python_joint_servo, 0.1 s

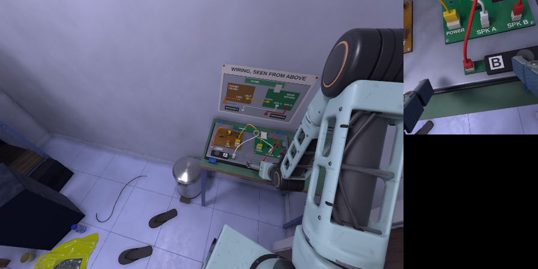R joints -18 43 -7 143 -12 -45 6, 454 111 53, 58 21 -79, 34 -94 -1, 122. Torso joints 429. Base. Camera -14 174 740, 54 32 -78, 51 -86 0
arm.servo_j([-0.322, 0.750, -0.124, 2.498, -0.201, -0.777, 0.112])
arm.gripper.move(0.122)
torso.move(0.429)
base.move(0.000, 0.000, 0.000)

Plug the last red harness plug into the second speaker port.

arm.servo_j([-0.324, 0.750, -0.125, 2.499, -0.201, -0.775, 0.111])
arm.gripper.move(0.138)
